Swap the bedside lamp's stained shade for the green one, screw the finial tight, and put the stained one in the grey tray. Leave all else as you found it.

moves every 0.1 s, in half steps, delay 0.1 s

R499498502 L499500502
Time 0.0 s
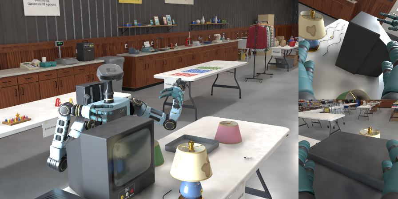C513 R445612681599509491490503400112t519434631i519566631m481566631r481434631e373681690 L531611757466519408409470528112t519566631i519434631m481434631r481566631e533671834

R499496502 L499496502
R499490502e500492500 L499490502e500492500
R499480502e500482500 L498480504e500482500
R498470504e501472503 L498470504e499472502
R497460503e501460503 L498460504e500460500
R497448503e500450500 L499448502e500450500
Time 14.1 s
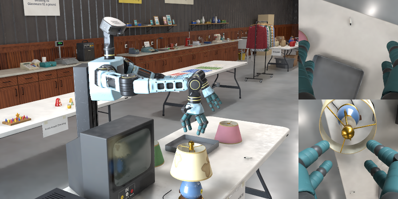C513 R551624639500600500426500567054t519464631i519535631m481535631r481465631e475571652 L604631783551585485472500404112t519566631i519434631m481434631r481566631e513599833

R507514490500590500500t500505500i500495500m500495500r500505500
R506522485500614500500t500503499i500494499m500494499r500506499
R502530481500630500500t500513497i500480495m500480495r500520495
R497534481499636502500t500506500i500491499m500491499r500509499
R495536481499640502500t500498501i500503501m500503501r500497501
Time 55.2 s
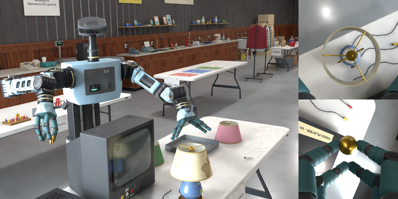C513 R402604562511586450486451414020t519482630i519518631m481506627r481495627e341569642 L548631637526585454413500450112t519595613i519406613m481406613r481594613e518599736

L494548499t500494504i500505504m500505504r500495504
L490568498
L491574500i500505504m500505504r500495504
L495568502t500499500i500502501m500502501r500498501
L497554503t500495503i500509506m500509506r500491506
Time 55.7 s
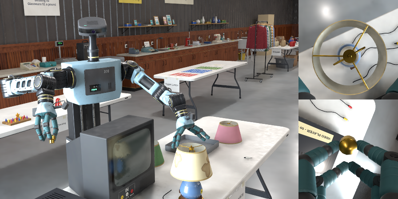C513 R402604562511586450486451414020t519482630i519518631m481506627r481495627e341569642 L547641636526585454413500450112t519588618i519410617m481410617r481590617e516601736

L498534504t500497502i500503502m500503502r500497502
Lt500501499i500501500m500501500r500499500
hold
Lt500494504i500505503m500505503r500495503
Lt500488508i500513508m500513508r500487508
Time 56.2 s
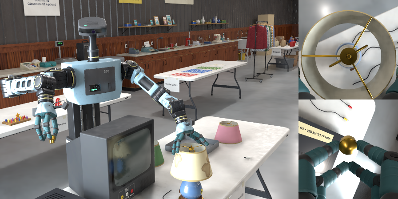C513 R402604562511586450486451414020t519482630i519518631m481506627r481495627e341569642 L547647636526585454413500450112t519585619i519414619m481414619r481586619e515603737

Lt500488508
Li500510507m500510507r500490507
Lt500493503i500505503m500503501r500499500
Lt500496502m500505502r500495502
Lt500489504i500513505m500515506r500484506
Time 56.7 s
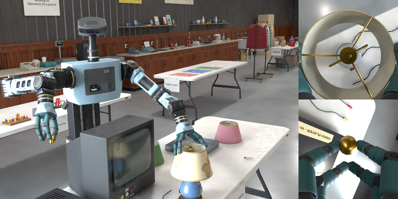C513 R402604562511586450486451414020t519482630i519518631m481506627r481495627e341569642 L547647636526585454413500450112t519573627i519425626m481423625r481577625e515603737

Lt500483506i500525508m500527509r500473509
Lt500480506i500529508m500531509r500471509
hold
Lm500530509
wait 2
L500496504
L500490504
L500476504
L501456503
